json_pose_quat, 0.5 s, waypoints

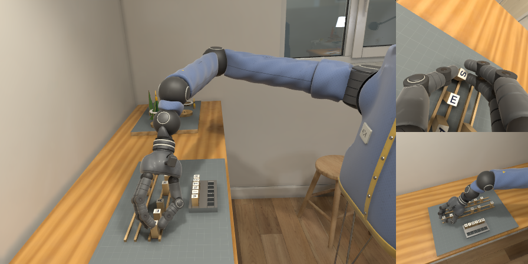R 725 117 72, 9 64 -76, 88 31 37, 10, tips 0 -18 176, 15 13 177, -15 16 178. Base. Camera 558 710 543, 7 -93 -37, -100 -5 -6
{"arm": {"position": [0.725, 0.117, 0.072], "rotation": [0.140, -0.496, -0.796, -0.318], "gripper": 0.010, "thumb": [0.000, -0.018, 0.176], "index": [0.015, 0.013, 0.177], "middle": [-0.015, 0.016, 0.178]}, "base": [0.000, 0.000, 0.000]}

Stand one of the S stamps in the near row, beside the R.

{"arm": {"position": [0.684, 0.055, 0.136], "rotation": [0.141, -0.495, -0.795, -0.322], "gripper": 0.000, "thumb": [0.000, -0.016, 0.175], "middle": [-0.015, 0.013, 0.177]}}
